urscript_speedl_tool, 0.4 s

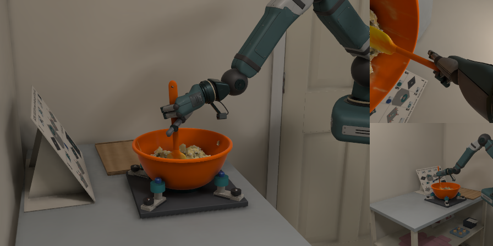R -79 358 1292, -90 33 29, -32 -2 -95, 0, tips 65 95 79, 23 46 56, 5 45 54. Base. Camera 606, 0 28 96, 100 0 0

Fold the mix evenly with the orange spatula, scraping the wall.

speedl(in_tool([0.000, 0.000, 0.000, 0.00, 0.00, 0.00]), a=5)
rq_move(255)
set_thumb([0.000, 0.000, 0.000])
set_index([0.000, 0.000, 0.000])
set_middle([0.000, 0.000, 0.000])
set_base([0.000, 0.000, 0.000])
